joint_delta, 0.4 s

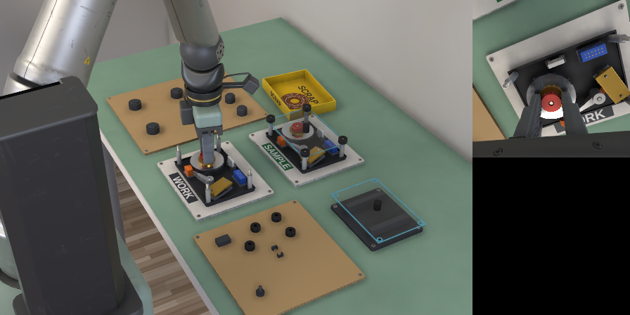R joints 68 31 8 126 -11 24 -125, 232 -353 847, 0 0 -100, -96 28 0, 25. Torso joints 528. Base. Camera -770 95 1657, 71 -36 -60, -46 -89 -2

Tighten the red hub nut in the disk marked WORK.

R380499359498679504879495 B500500500
